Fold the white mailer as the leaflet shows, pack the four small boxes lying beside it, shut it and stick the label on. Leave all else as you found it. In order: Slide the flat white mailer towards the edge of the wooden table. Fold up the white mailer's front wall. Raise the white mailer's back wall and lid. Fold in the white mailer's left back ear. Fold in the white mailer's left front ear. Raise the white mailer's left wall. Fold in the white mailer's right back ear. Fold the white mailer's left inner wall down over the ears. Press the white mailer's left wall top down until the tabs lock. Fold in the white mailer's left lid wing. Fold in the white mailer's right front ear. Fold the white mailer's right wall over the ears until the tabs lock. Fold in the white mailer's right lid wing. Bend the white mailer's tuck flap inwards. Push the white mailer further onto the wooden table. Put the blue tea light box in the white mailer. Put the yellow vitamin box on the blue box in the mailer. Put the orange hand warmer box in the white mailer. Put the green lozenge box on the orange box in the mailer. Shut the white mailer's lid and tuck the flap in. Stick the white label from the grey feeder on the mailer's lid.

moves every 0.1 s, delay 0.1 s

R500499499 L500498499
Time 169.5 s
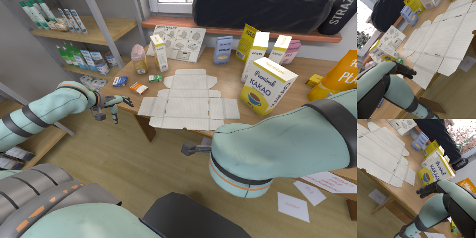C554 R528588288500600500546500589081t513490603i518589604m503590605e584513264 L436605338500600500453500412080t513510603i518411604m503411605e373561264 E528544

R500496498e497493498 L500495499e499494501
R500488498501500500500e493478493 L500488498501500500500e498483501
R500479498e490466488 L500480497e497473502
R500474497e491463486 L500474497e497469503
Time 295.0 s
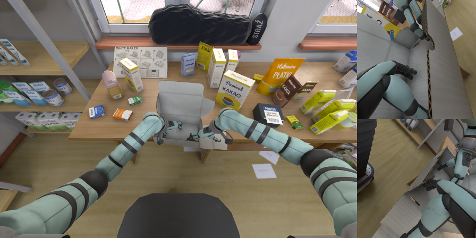C553 R535653328518598498402518513081t512469589i517609590m503610591e603595280 L495657346493598517412502452080t512510603i519410604m503412605e434616271 E500548

R507468511 Lt501463502i499525504m500514501
R514463512 Lt502468503i499520503m501510501
R524468504500503502500 Lt503482503i500512503m501504501
R536481490501509507500 Lt504494501i500506501m501497500
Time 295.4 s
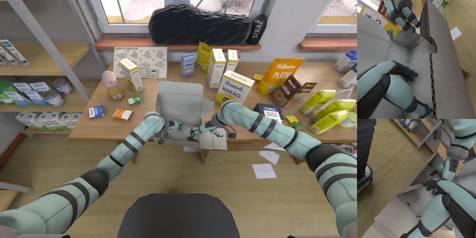C553 R538641330517598499402517513081t512469589i518610590m503610591e606589282 L495656346492598516412500452067t509498606i517416606m503420606e434616272 E500548

R545494480502513511500 Lt504500500i500503501m501495500
R547503477503514512500 Lt503503500i500501500
R544510476504515512500 Lt504505499i500501500m500494500
R539518475505515511500e521502438 Lt504507499i500499500
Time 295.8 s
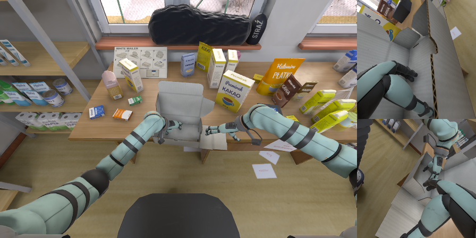C553 R555637323503600500405502530081t512469589i518610590m503610591e623585264 L495656346491598516412500452067t509497606i517416606m503419605e434616272 E500548

R535525474505514511500 Lt504507499m500493500
R534528474506514511500 Lt504508499i501497499
R532527476506513510500
R527524480504511508500 Lt504506499
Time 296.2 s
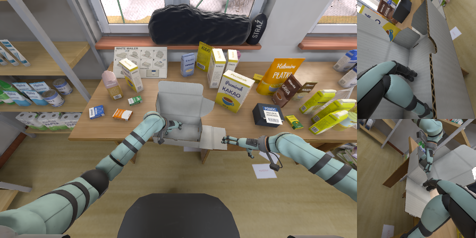C553 R571647312486598510415482550081t512469589i518610590m503610591e629586237 L495656346492598516412500452072t509501605i517415606m503418605e434616272 E500548

R519517486503508506500 Lt504506499i501498500
R509508494
R501502499500501500500
hold
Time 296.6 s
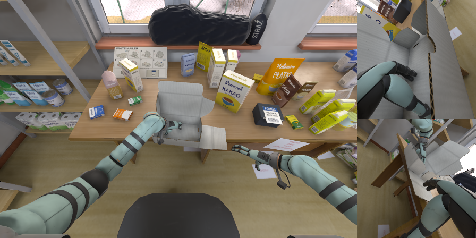C553 R580654306478596517424472558081t512469589i518610590m503610591e626590223 L495656346492598516412501452074t509503605i517414605m503418605e434616272 E500548

hold
Lm500495501
hold
R499499502
hold
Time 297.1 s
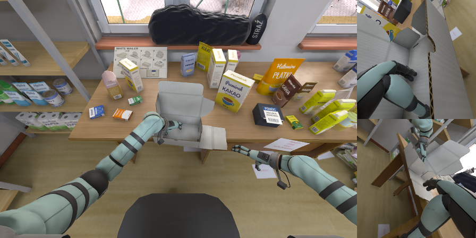C553 R580654306478596517424472559081t512469589i518610590m503610591e627590223 L495656346492598516412501452076t509504605i517413605m503417605e434616272 E500548

R499499502 Lt503504499
hold
hold
R503514499501503501500
R505530498503505503500
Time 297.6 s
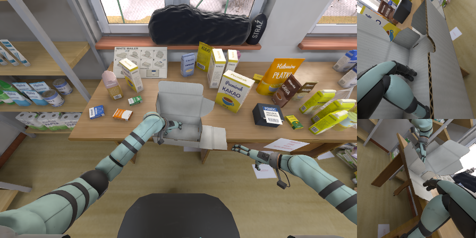C553 R580655306478596518424472559081t512469589i518610590m503610591e627590223 L495657346492598516412501452077t509505604i517413605m503418605e434616272 E500548

R502538500503505503500
R497539504502505503500
R489528512
R482514518 L497510500498500502500
